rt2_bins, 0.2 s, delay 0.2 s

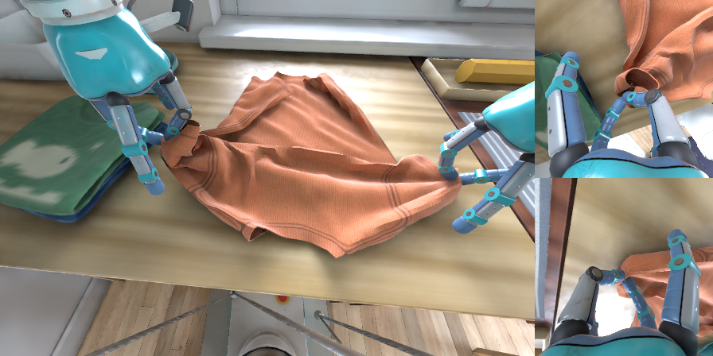R 294 -254 27, 0 9 -100, 42 91 9, 0, tips 0 -7 120, 76 0 122, 0 5 119, -83 0 119. L 328 134 65, -2 -2 -100, 20 -98 2, 0, tips 0 7 120, 76 0 122, 0 -5 119, -76 0 121. Base. Head 0 56. Camera 148 0 240, 56 0 -83, 0 -100 0

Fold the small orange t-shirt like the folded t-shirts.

0 128 127 127 128 128 128 255 128 128 128 128 128 128 128 128 128 128 128 128 128 131 119 129 127 128 255 128 128 128 128 128 128 128 128 128 128 128 128 128 128 128 128 128
